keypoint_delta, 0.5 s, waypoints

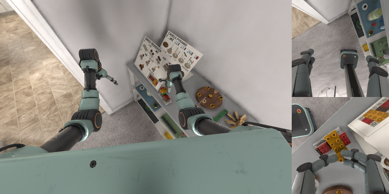R 178 715 487, 2 100 9, 1 -9 100, 6, tips 0 -14 129, 12 9 130, -12 10 131. L -280 585 433, 0 100 0, 99 0 10, 126, tips 0 75 145, 12 -74 147, -12 -74 147. Base. Camera 817, 0 87 49, 100 0 0

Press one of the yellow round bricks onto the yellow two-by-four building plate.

R500506500500499506500500494t500503499i500496497m500495497 L500500500500500500500500500 B500500500
